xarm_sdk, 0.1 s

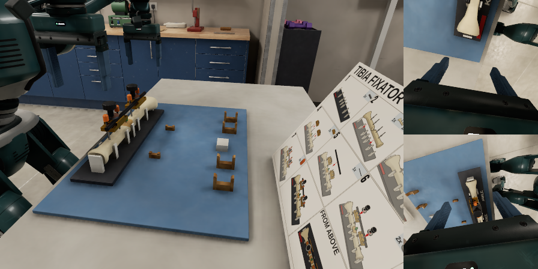R 376 -168 1074, 0 0 -100, -100 0 0, 90. L 352 241 1023, 0 0 -100, -100 -1 0, 90. Base. Camera 679 -619 1225, -12 87 -47, 99 15 2
right.set_servo_cartesian([375.6, -167.8, 1073.5, 179.9, 0.0, -90.1])
right.set_gripper_position(699)
left.set_servo_cartesian([352.5, 241.1, 1023.3, 179.9, 0.1, -89.6])
left.set_gripper_position(693)
base.move(0.0, 0.0, 0.0)

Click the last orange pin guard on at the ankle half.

finish()
